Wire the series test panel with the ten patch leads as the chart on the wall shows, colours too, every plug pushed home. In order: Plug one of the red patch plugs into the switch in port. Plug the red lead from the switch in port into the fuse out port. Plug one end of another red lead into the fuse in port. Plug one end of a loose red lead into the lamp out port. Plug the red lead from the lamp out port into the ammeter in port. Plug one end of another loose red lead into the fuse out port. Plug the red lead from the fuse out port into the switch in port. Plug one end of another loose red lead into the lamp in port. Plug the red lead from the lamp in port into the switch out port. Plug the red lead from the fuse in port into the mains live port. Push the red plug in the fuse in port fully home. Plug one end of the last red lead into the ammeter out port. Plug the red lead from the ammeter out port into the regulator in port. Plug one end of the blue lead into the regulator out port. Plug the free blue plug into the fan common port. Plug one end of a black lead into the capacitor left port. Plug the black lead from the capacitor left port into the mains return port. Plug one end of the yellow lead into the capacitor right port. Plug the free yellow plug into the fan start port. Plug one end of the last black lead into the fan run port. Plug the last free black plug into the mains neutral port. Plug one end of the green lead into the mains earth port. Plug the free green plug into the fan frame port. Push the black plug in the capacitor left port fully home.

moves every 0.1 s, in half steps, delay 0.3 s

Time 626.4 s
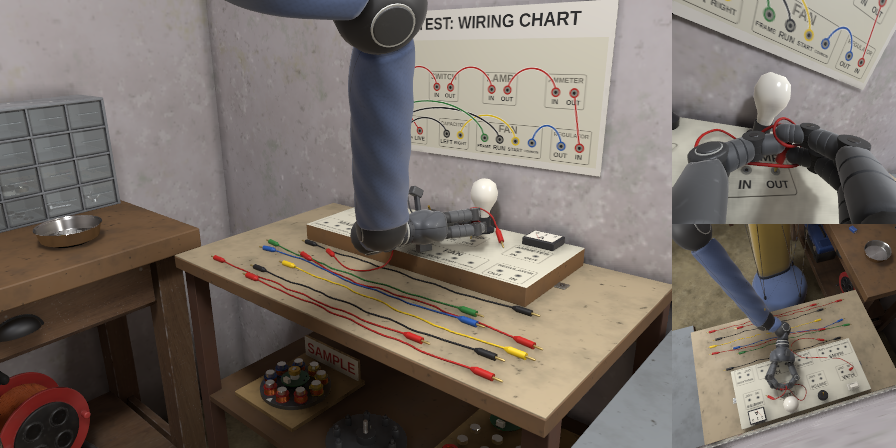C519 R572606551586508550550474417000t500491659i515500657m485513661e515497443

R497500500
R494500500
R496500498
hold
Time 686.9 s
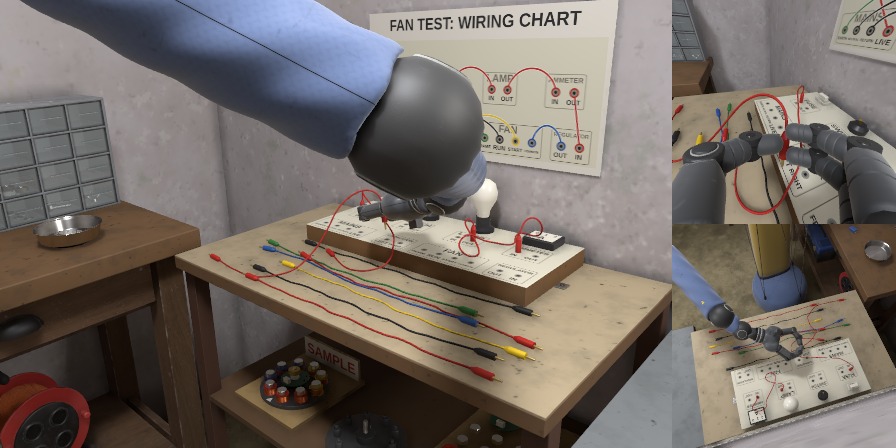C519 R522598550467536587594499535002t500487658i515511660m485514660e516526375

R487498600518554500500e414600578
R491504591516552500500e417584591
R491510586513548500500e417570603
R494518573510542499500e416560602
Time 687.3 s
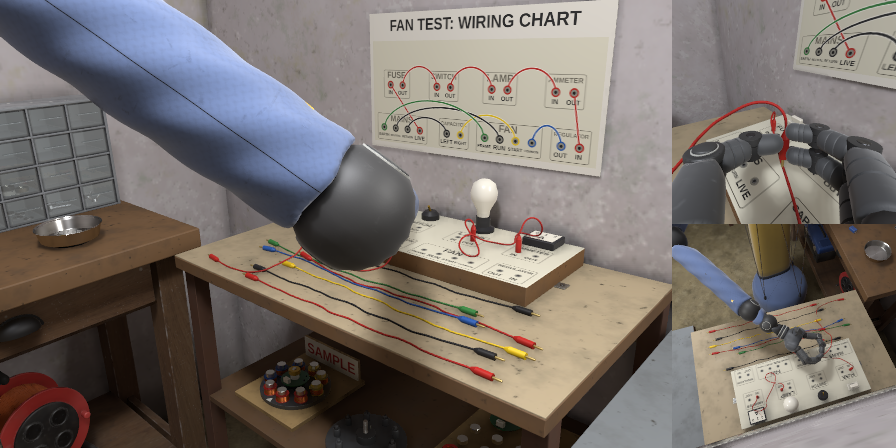C519 R520596576505519598600496496002t500487658i515511660m485514660e498551389

R495524559506536500500e418550595
R497526539504526502500e434536574
R495524522503518500500e453524553
R496520508502510499500e472514532
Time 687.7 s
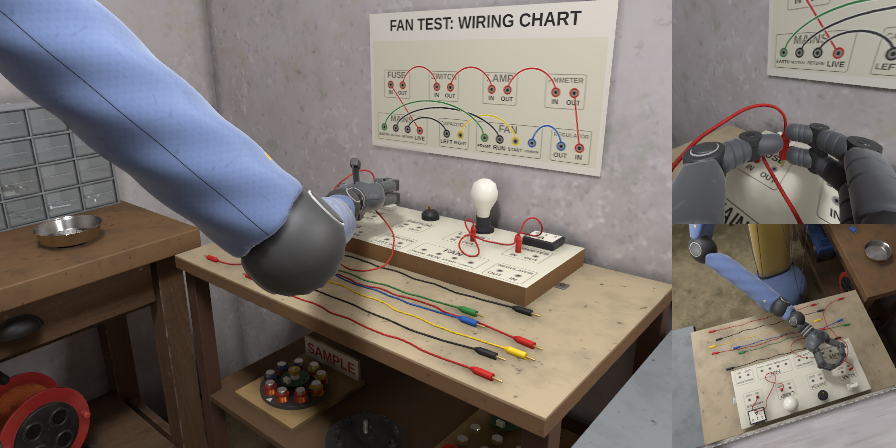C519 R521598594535511593594498465002t500487659i515511660m485514660e482563409

R497512503t500515490i500488492m500485492
Rt500513492i500489494m500487494
R496500501500502500500t500512492i500490494m500488494
hold
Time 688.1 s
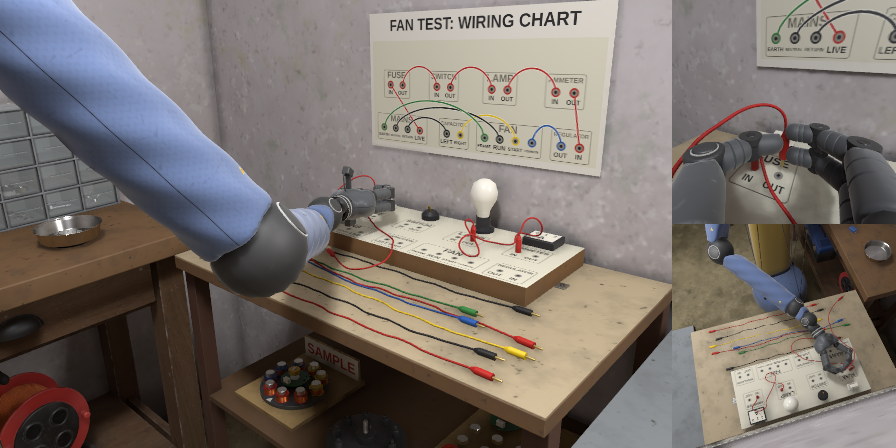C519 R521604599544509589590499456002t500487659i515511660m485514660e476566416

hold
hold
hold
hold
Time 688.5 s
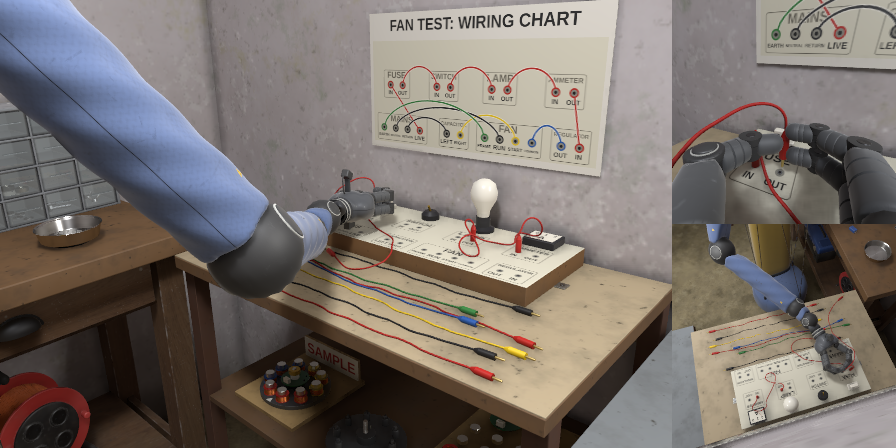C519 R521604599545509589589499455002t500487659i515511660m485513661e475566416

hold
R494500500500500497500
R492506499499500496500
R493508501
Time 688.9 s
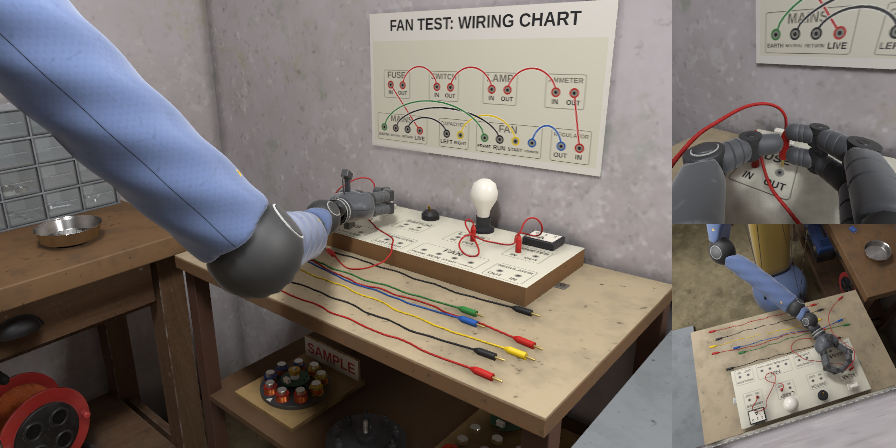C519 R521604599545509589589499455002t500487659i515511660m485513661e475566416

R497508503
R500506503
R500504503
R500502503
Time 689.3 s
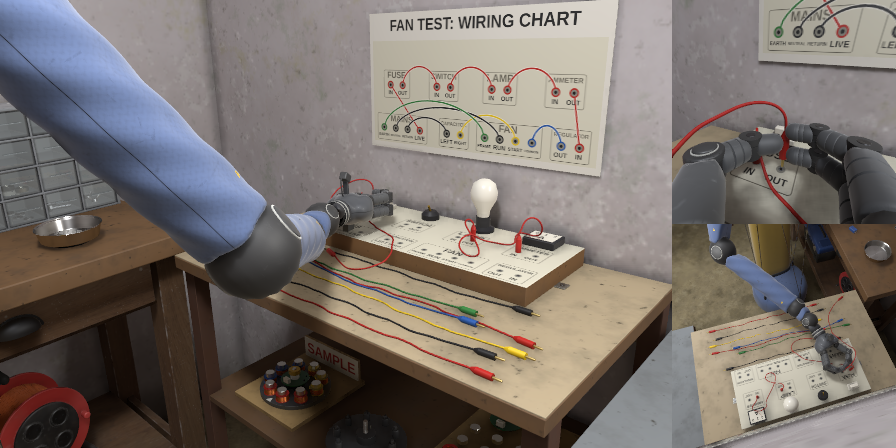C519 R520606599545509589589498455002t500487659i515511660m485513661e474567417

R500500503
R498500501
R497502500
R497504500
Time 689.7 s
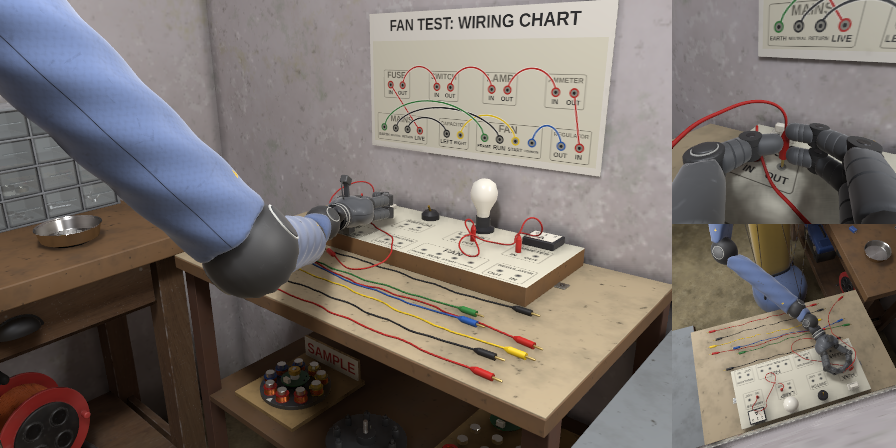C519 R520608600545509589589498455002t500487659i515511660m485513661e474567418

R497504500t500513492i500489494m500487494
Rt500515491i500488493m500486493
Rt500516489i500487492m500485492
Rt500517488i500486491m500484491
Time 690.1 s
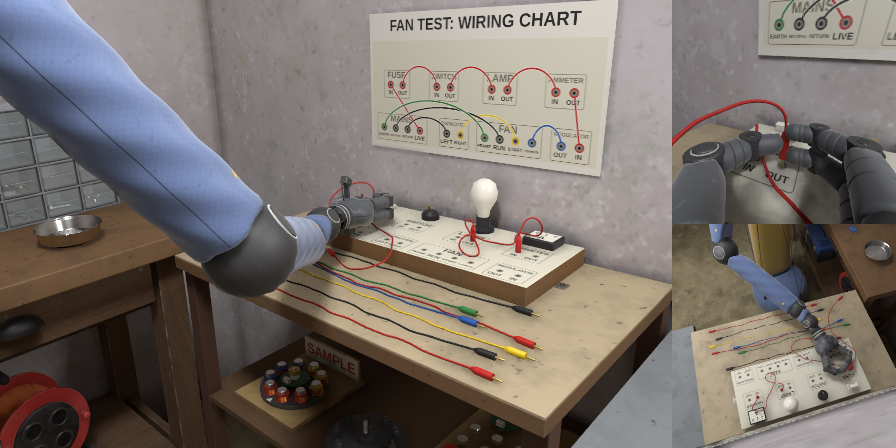C519 R520609600545509589589498455002t500487659i515511660m485513661e473567419

hold
hold
R499504498
R499508498497500500500
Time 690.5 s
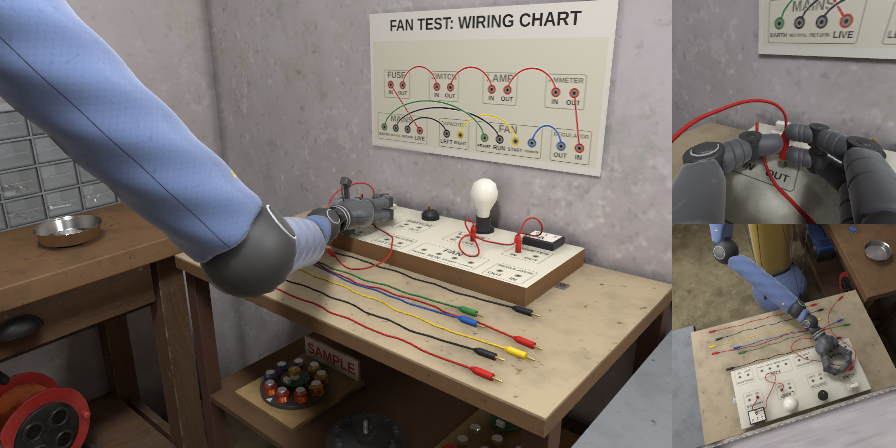C519 R520609600545509589589498455002t500487659i515511661m485513661e473567419

R497512500
R497512500
R497514497
R499518498
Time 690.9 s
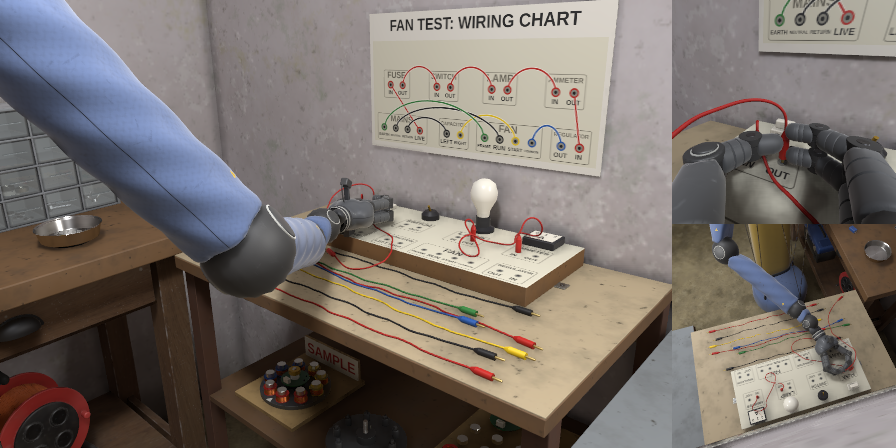C519 R520610600545510589589498455002t500487659i515511661m485513661e473567419

R499520498e498498510
R497520497
hold
hold
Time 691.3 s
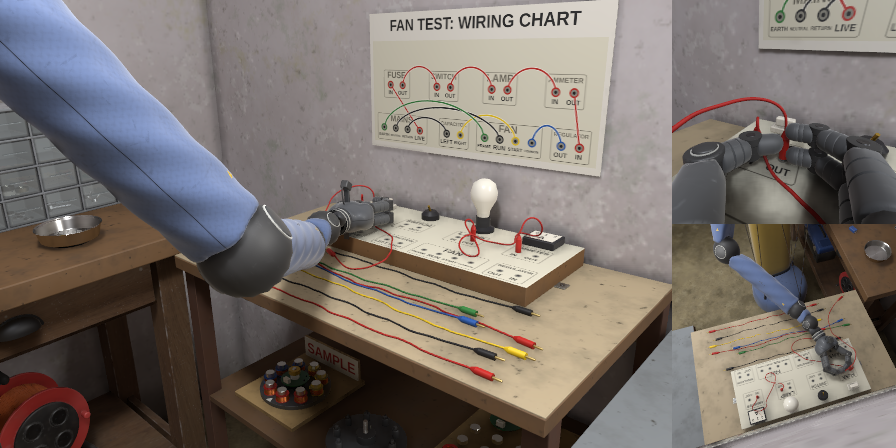C519 R520612600545509589589498455002t500487659i515511660m485513661e472567420

R499506498
R499500498
hold
hold
Rt500515490i500488492m500486492
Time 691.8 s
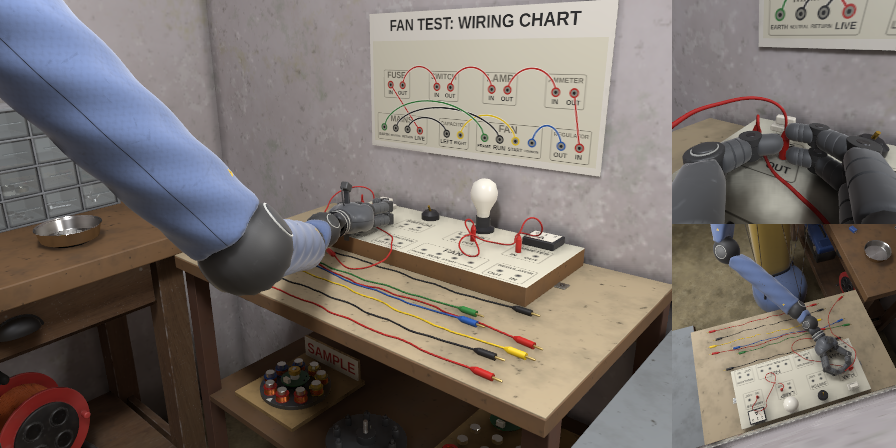C519 R520612600545510589589497455002t500487659i515511660m485513661e472567420

Rt500507495i500495496m500493496
Rt500497499i500504499m500502499
Rt500493500i500507499m500505499
Rt500492501i500508500m500506500
Rt500493501
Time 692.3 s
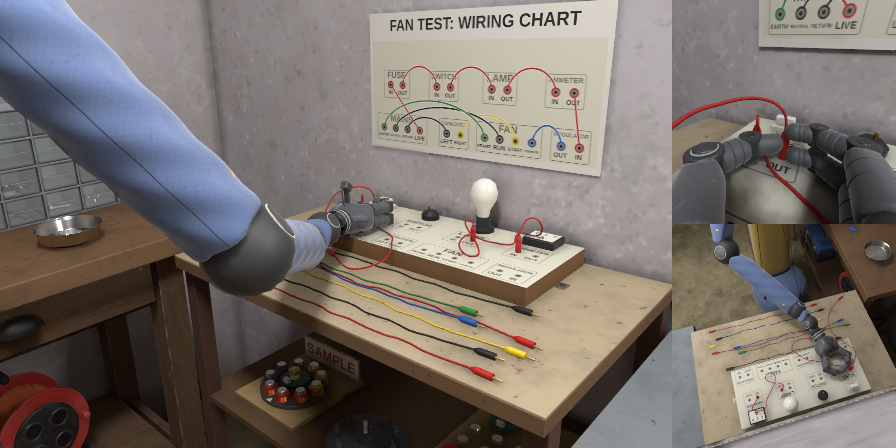C519 R520612600545510589589498455002t500487659i515511660m485513661e472567420

R496498498i500502501m500505501
hold
hold
R497498500
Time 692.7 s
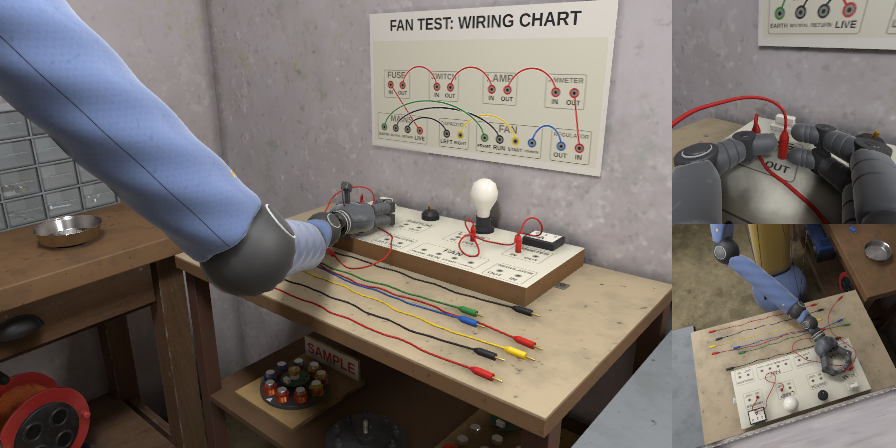C519 R520612600545510589589497455015t500480659i515518660m485517660e472567420

hold
Rt500501500m500500501
hold
R493496495m500499500
R490496488t500501500
R484490474
R479482460t500501500m500498500e511504457
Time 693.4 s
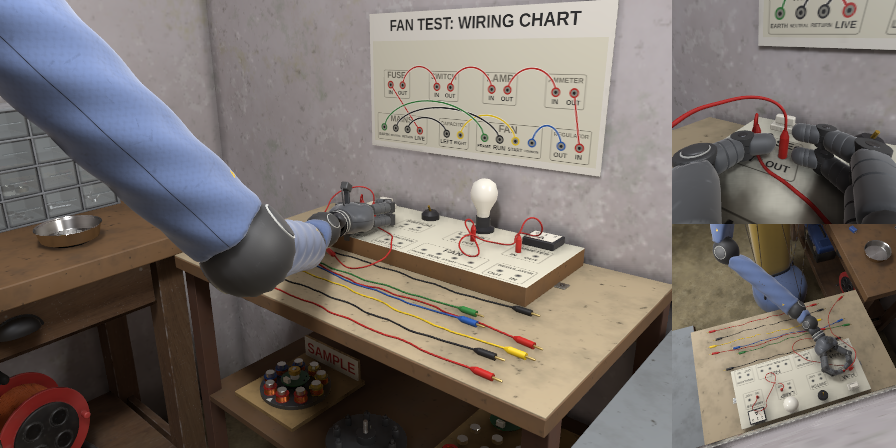C519 R520612600545510589589497455017t500479659i515518660m485520661e473568419

R474464451494500505500t500494500i500506500m500505500e528496443
R473440452482500510500e544482434
R470430458476492502500e558468438
R463438466478480487500e566456445
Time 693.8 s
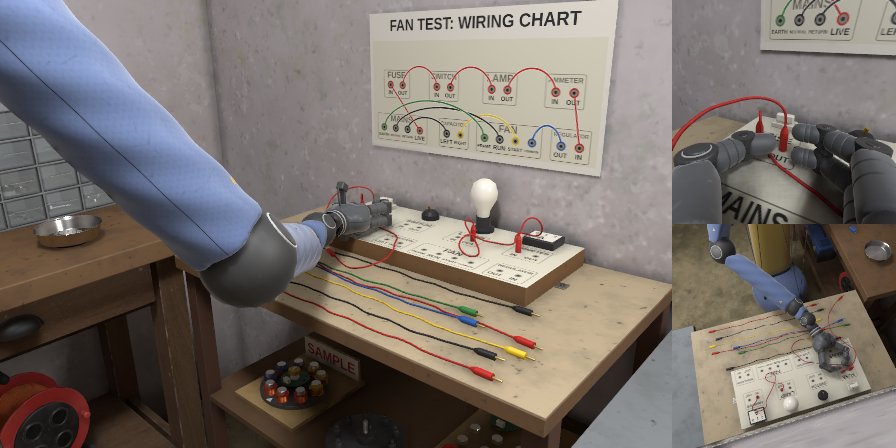C519 R517610594545511589589497455016t500480659i515518660m485519660e474568412

R458452472480468473500
R449466477478456461500
R445476478478450456500
R445486478480450454500e570426475
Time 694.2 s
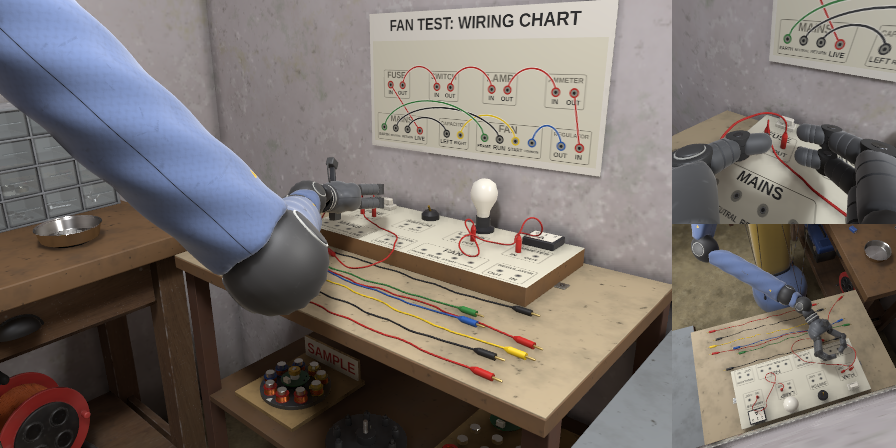C519 R509597584538524589592487464027t500474658i515524660m485524660e489560396

R446490483481448453500e565426487
R446494485483448452500e556430498
R447498484486450449500e551434504
R449500486488450448500
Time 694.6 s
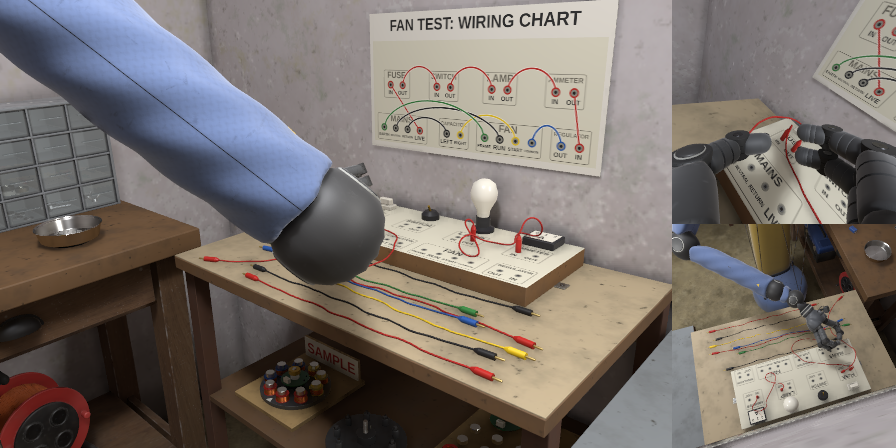C519 R497593579514530594588452502028t500474659i515524660m485524660e503545390

R447502487489448449500
R449502486489448449500
R449504486492448450500
R448504488492448450500e529440538
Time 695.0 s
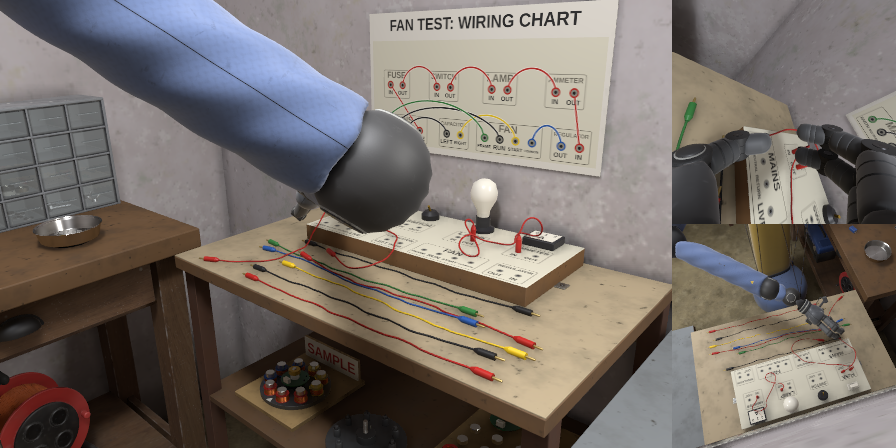C519 R485594575493538592556425535028t500474659i515524660m485524660e513532391

R451506489493448451500e527440545
R451506489494448450500e523444546
R451506489496446451500e520446551
R451504489496446451500
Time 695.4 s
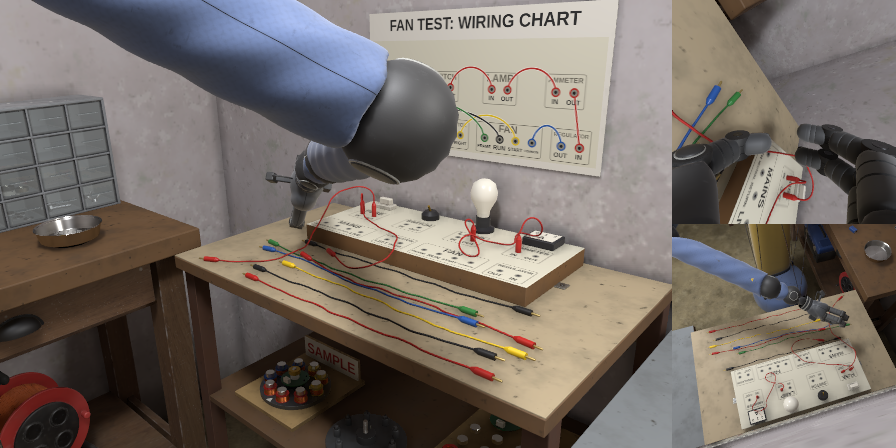C519 R474596572476549584507414551028t500474659i515524660m485524660e519520398

R451506489497444453500
R451506489495444454500
R454506489495444454500e505442574
R454506492497442456500e502440580
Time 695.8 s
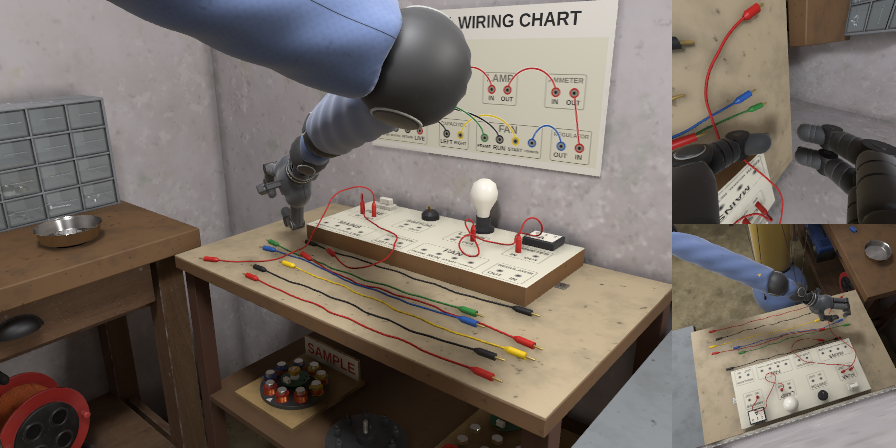C519 R465598569466560573461421547028t500474659i515524660m485524660e522512405

R454508492497442459500e496444582
R453506490498440460500e490444587
R454506492498438460500
R455506490498438460500
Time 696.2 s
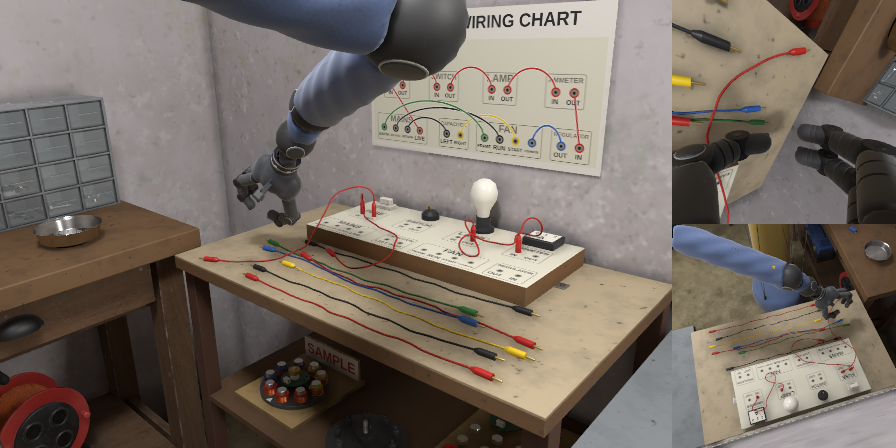C519 R453601565461574555418445517028t500474659i515524660m485524660e523498424

R455508490496438461500
R455508490495438463500
R455508490494438465500e457442604
R455510490494436465500
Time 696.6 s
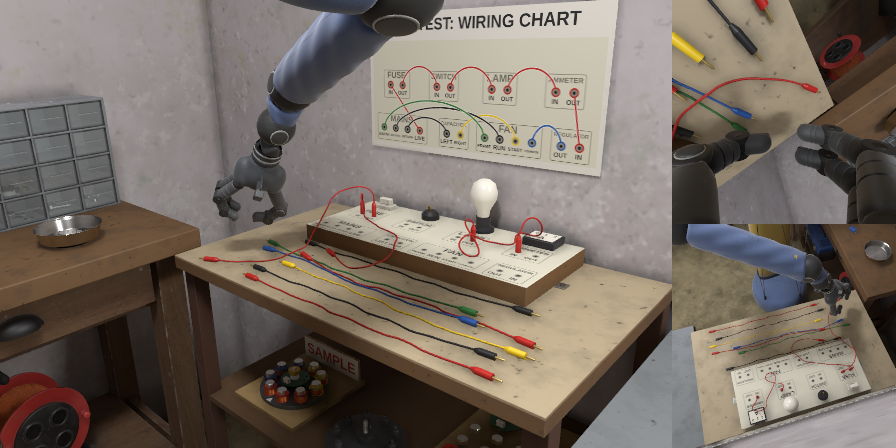C519 R444604562464586537407471475028t500474659i515524660m485524660e519487442

R457512492493434467500
R457516489491434468500
R461518491492442472500
R468520493494452477500e438470578
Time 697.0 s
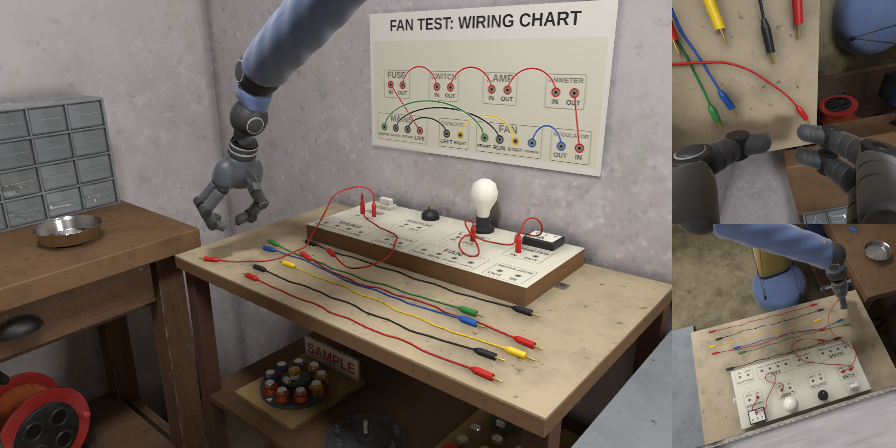C519 R436607560472594521422490439028t500474659i515524660m485524660e512477458

R478520495494464484500e450486558
R485518497497476490500e466498537
R490516498498486494500
R494510500499492496500
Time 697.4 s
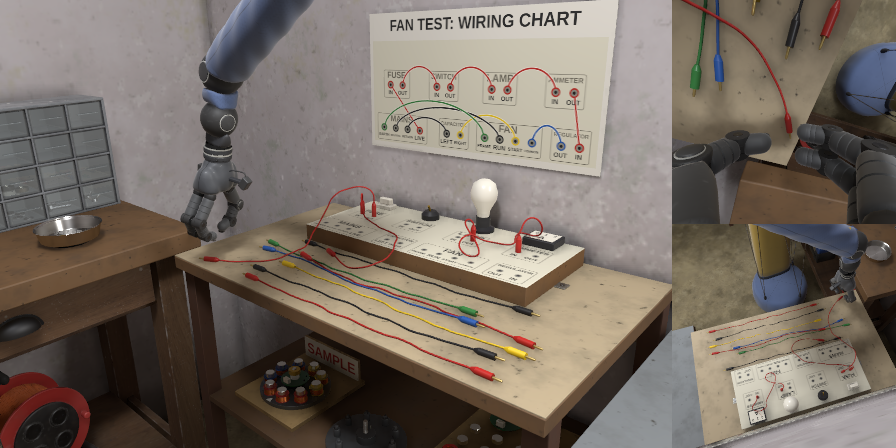C519 R429612557485599507455500411028t500474659i515524660m485524660e499470477

R497504500
R496502498
R496500498500500500500
hold
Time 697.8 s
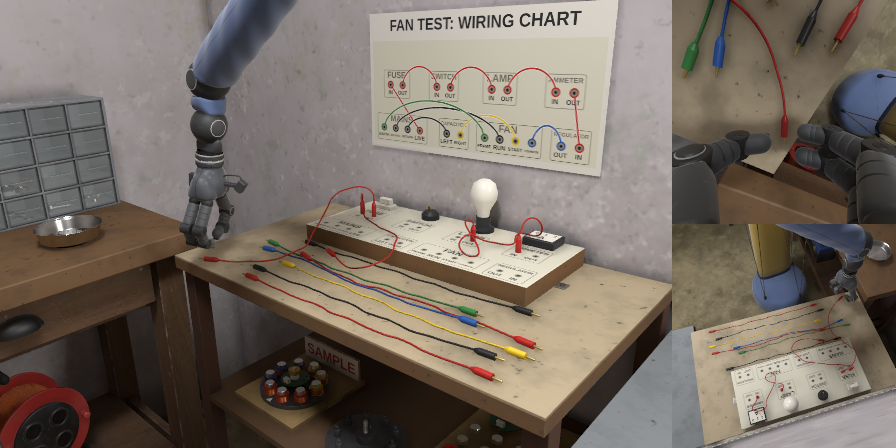C519 R427616557490599504467500405028t500474659i515524660m485524660e493469483

hold
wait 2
R499516498500498500500t500506500i500495500m500495500
R500534497500496500500
R499536498t500506500i500495500m500495500
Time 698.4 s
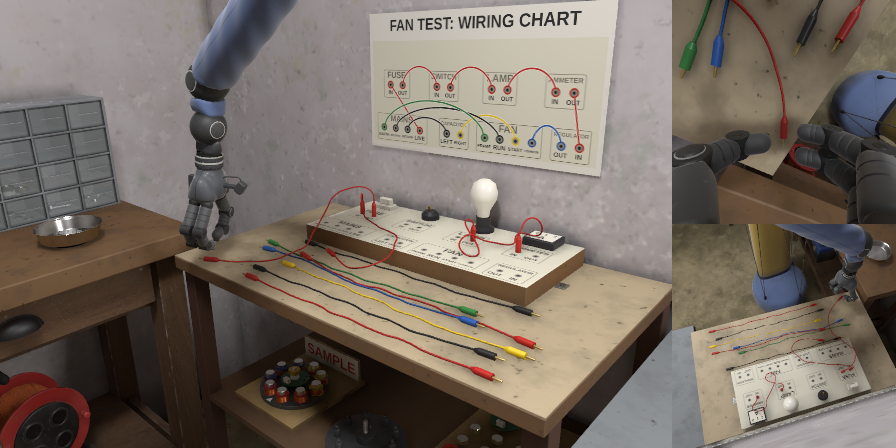C519 R427616556490599504467500405028t500474659i515524660m485524660e493469483

R498526501i500495500m500495500
R497520500t500502500
R496516498t500500499i500498499m500498499
R497512500t500505497i500494497m500494497
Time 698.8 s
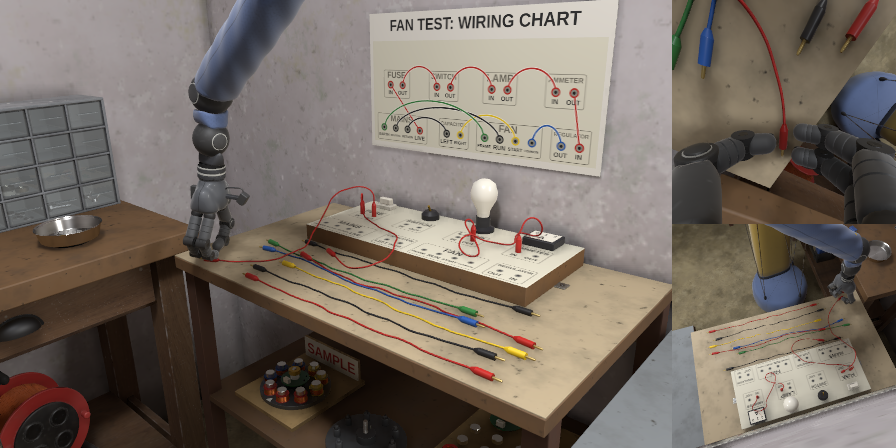C519 R428624556489599503469500405016t500480659i515519660m485519660e492475483

R500508500t500500499i500498499m500498499
R499504498t500503499i500496499m500496499
Rt500499502i500503502m500502502
R497500500
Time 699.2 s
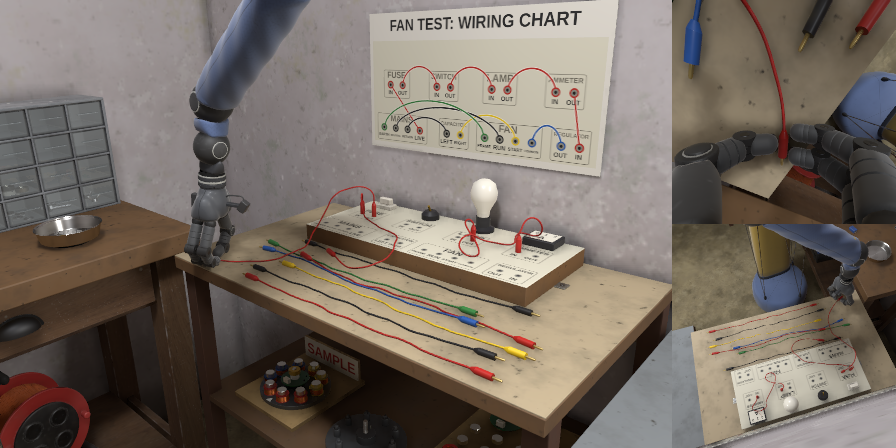C519 R428627556489599504469500405008t500483657i515514659m485514659e491477483

Rt500504501i500497502m500496501
hold
Rt500505500
R497502500t500501500i500501501m500499499
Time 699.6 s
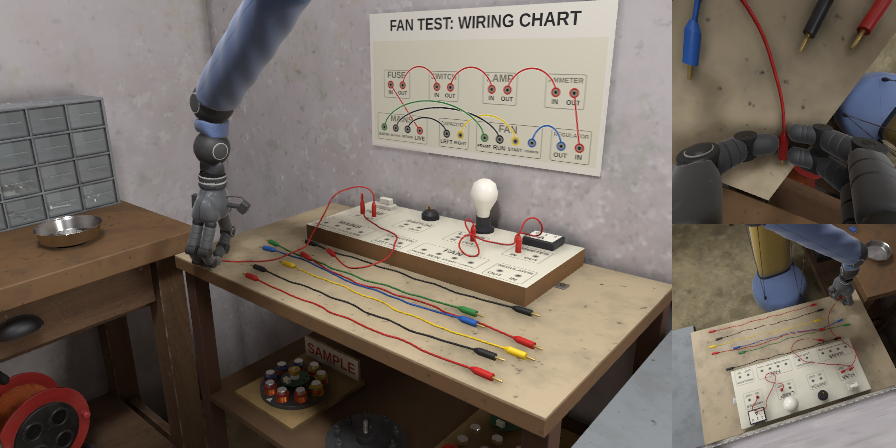C519 R428627556490599504469500405009t500483658i515514659m485515660e491477483

Rt500507496i500496498m500494496
Rt500513492i500491495m500489493
Rt500517489i500487494m500485492
Rt500515491i500488495m500487493
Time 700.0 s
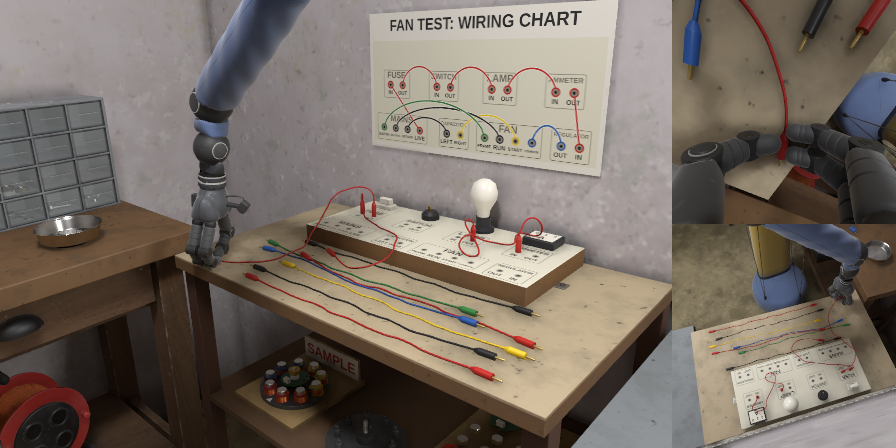C519 R427627556490599504469500405004t500485659i515512659m485512660e491477483

Rm500486493
Rt500516490i500488494
Rm500485492
hold
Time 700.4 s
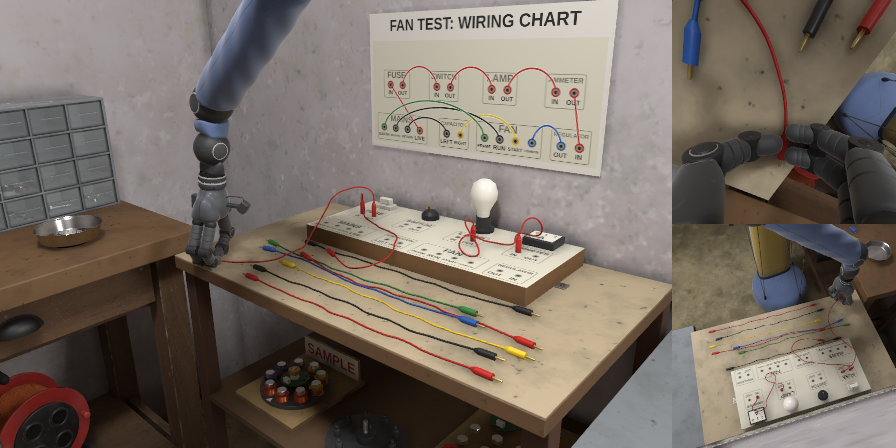C519 R427627556490599504469500405002t500487658i515511659m485512660e491477483

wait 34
R497496500
R497488500
R497474500
R500464500500502500500
R510454502501516510500
R521448503502530522500e555494444
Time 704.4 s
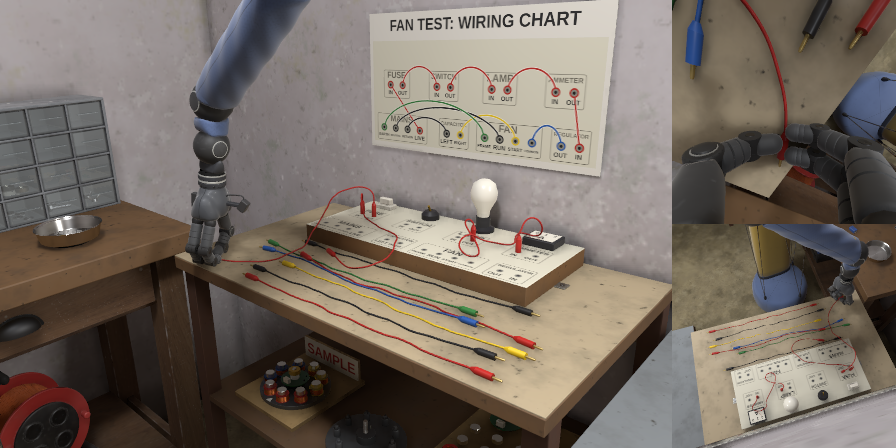C519 R427625556490599504469500405002t500487659i515511659m485511660e492476483

R538454505502544530500
R545464510501552538500
R549474509501554541500
R550476510501554541500
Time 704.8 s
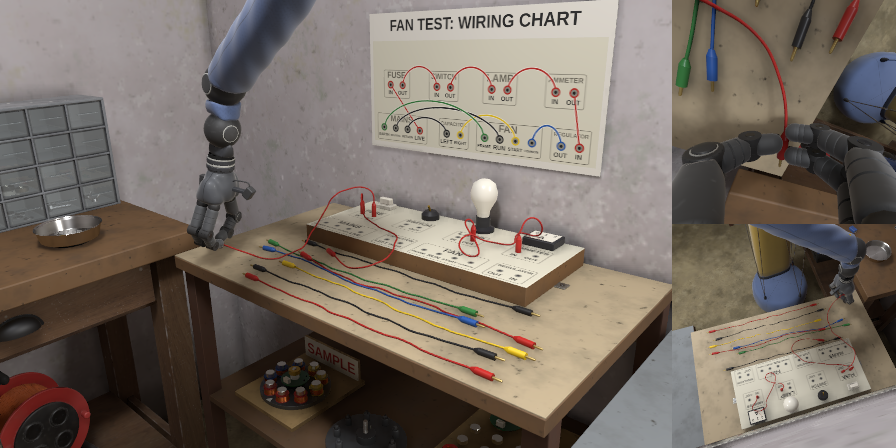C519 R431615557480598507454497411002t500487659i515511659m485511660e498473476

R550480510501554541500
R550484510499556543500e540560398
R549486509498556541500
R550486507496554542500
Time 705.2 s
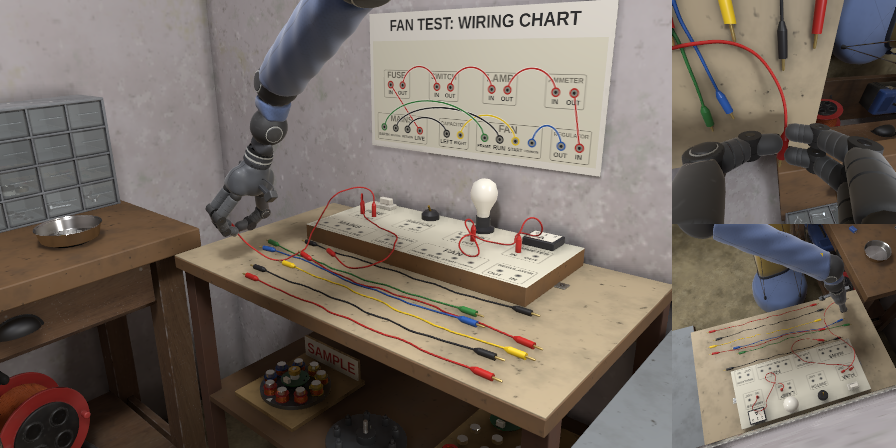C519 R441610560458588520426478437002t500487659i515511659m485511660e513482455

R553488507496554542500
R553488507496554542500
R550488507495554544500
R553490507495552544500
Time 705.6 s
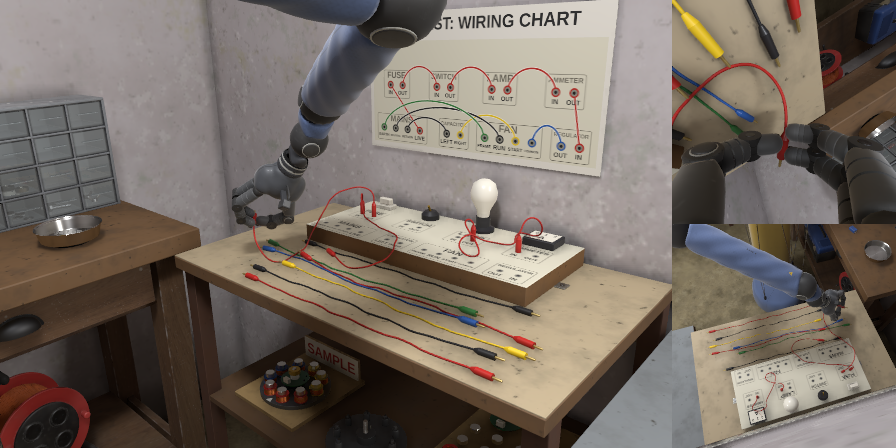C519 R454606563444572540417448477002t500487659i515511659m485511660e521498429

R553490507496552545500e494562427
R553490507495552546500
R553490507495552546500
R552492506495550546500
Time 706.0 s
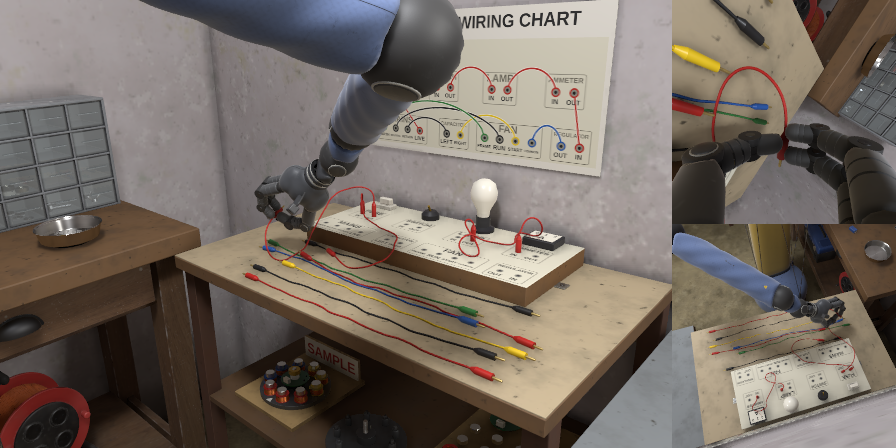C519 R465603565442558557433426507002t500487659i515511659m485511660e521508415

R552492506497550547500
R553490507499550548500
R555490509497550549500
R555490509499548548500
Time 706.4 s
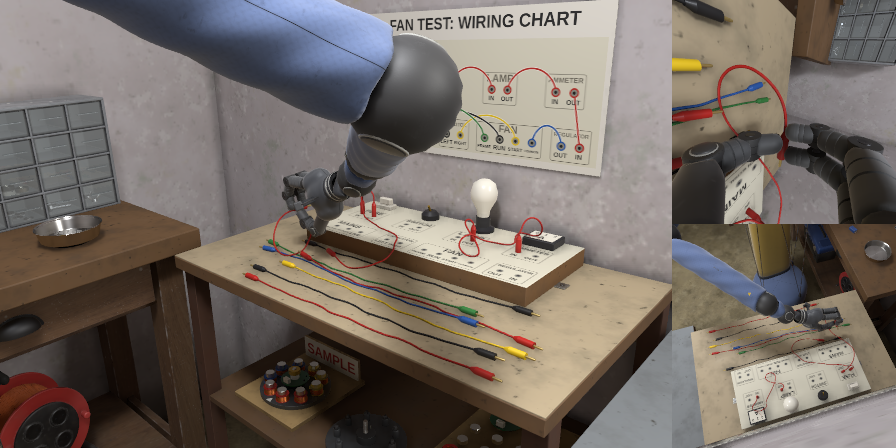C519 R479601568451541577475409533002t500487659i515511659m485511660e517523398

R555492509501548548500e464560463
R556492508503548550500e460560468
R555492509506548550500e455562475
R556492511506548550500e449564483
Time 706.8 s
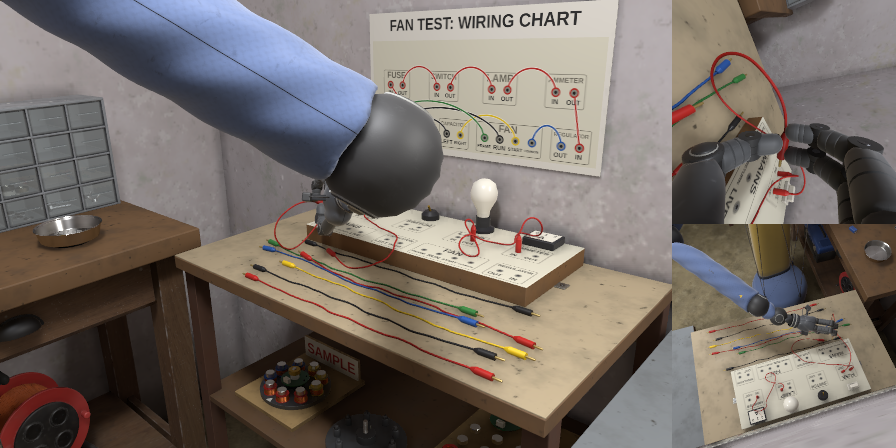C519 R492599570469528591523409536002t500487659i515511659m485511660e511536388

R557490512507546549500
R558492514510546549500
R558494514513548549500
R558496514514548548500
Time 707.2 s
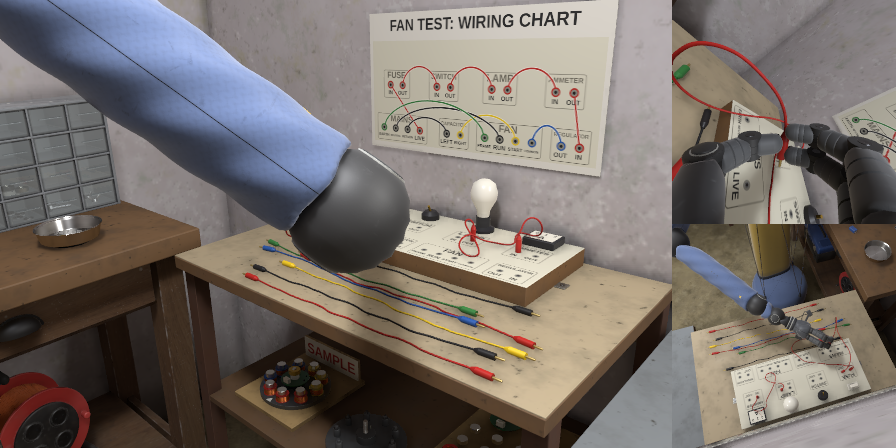C519 R504597573490519598560423522002t500487659i515511659m485511660e504545384

R560500515516548547500e429566528
R560502515519548547500e427564540
R561506517520550546500e417564554
R558512516521548540500e413558568
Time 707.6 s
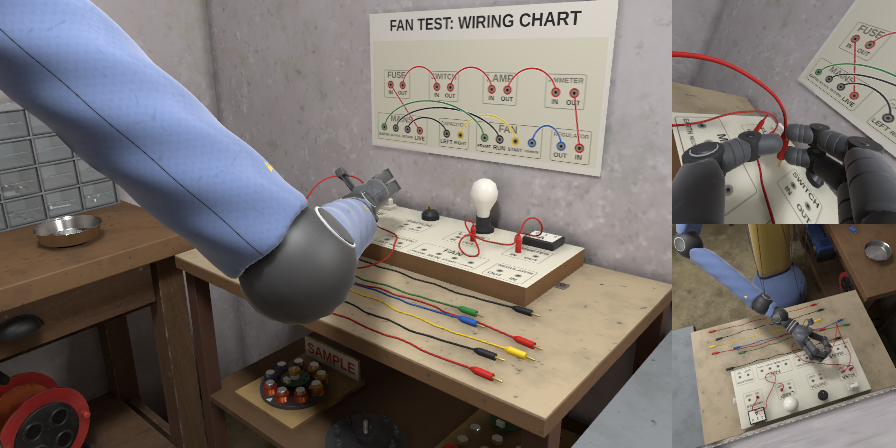C519 R521596577521512597588455487002t500487659i515511659m485511660e488562387

R547518515518542534500e420546570
R535524510515534527500
R521524506511524517500
R511524504508516509500
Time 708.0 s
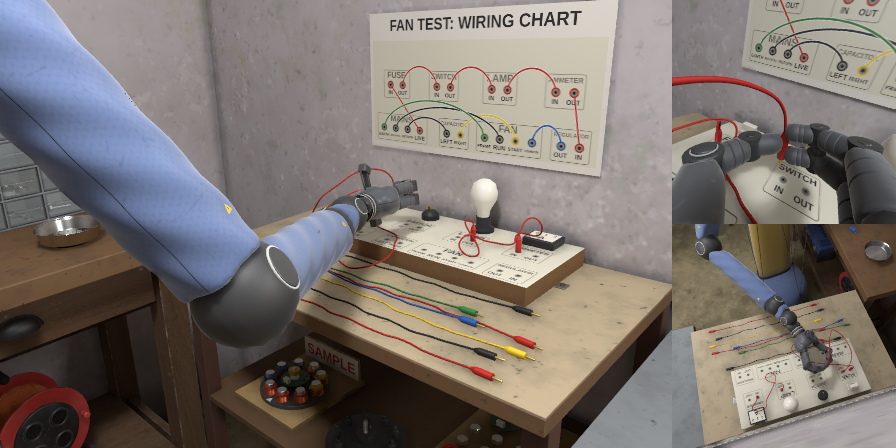C519 R535598580548509587588488453002t500487659i515511659m485511660e471573398

R504518502505510506500
R498508501
R496502501
hold
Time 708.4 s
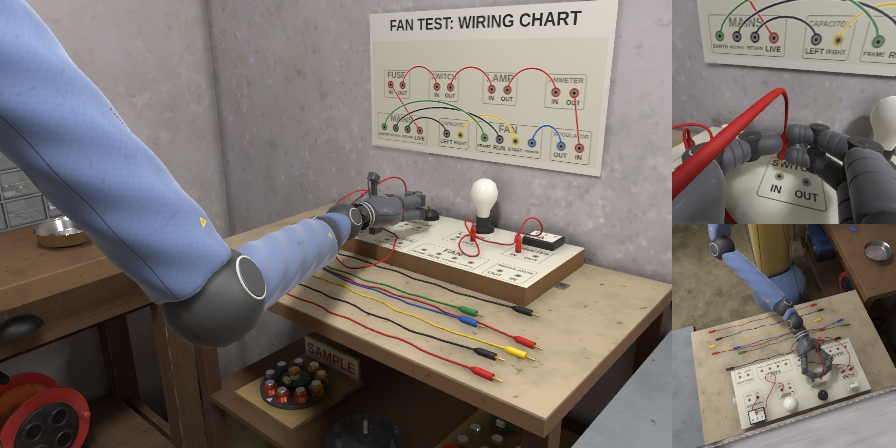C519 R539603581557509582582500443002t500487659i515511659m485511660e463577406

R497498500
hold
hold
hold
hold
